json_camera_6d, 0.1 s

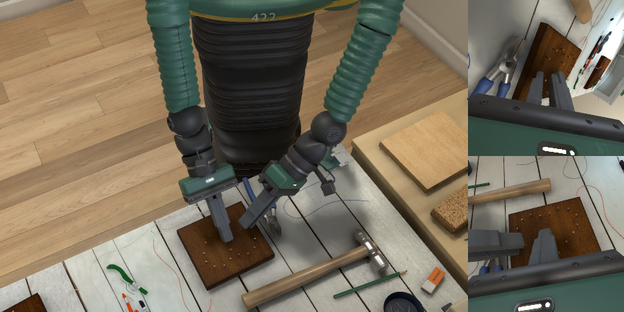R -17 167 1120, 31 93 19, -89 36 -28, 0. L 30 138 1129, -61 74 30, -50 -6 -86, 13. Camera 1780, 0 -60 -80
{"right": {"position": [-0.017, 0.167, 1.120], "rotation": [0.327, 0.088, -0.941, -0.893, 0.355, -0.277], "gripper": 0.000}, "left": {"position": [0.030, 0.138, 1.129], "rotation": [0.621, 0.672, -0.404, -0.498, -0.059, -0.865], "gripper": 0.013}}

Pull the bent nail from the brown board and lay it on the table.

{"right": {"position": [-0.017, 0.174, 1.131], "rotation": [0.332, 0.112, -0.937, -0.893, 0.357, -0.274], "gripper": 0.000}, "left": {"position": [0.026, 0.147, 1.130], "rotation": [0.615, 0.679, -0.401, -0.502, -0.055, -0.863], "gripper": 0.013}}
